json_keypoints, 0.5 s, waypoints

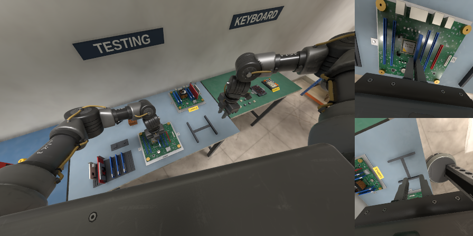R 442 -339 268, 0 0 -100, -99 -13 0, 28. L 456 52 85, 0 0 -100, 21 -98 0, 5. Base. Camera 119 -15 814, 53 -11 -84, -20 -98 0
{"right": {"points": [442.2, -339.5, 387.9, 465.9, -336.1, 267.8, 418.0, -342.3, 267.9]}, "left": {"points": [456.3, 51.5, 204.7, 458.8, 39.6, 84.7, 453.7, 63.7, 84.7]}, "base": [0.0, 0.0, 0.000]}

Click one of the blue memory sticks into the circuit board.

{"right": {"points": [442.1, -338.9, 388.1, 465.7, -335.5, 268.0, 417.8, -341.7, 268.1]}, "left": {"points": [475.3, 5.7, 188.1, 478.0, -4.6, 68.1, 473.7, 15.4, 68.1]}, "base": [0.1, 0.0, 0.000]}
